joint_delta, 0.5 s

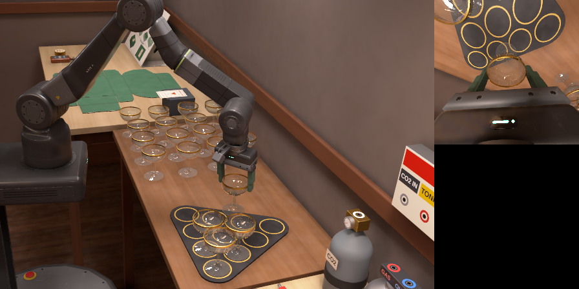R joints 21 51 70 12 57 -80, 604 -239 137, 11 14 -98, -79 61 0, 81. Torso joints 483. Base. Camera 288 -1490 908, 18 87 -45, 98 -17 6

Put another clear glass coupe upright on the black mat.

R569529473497534308496
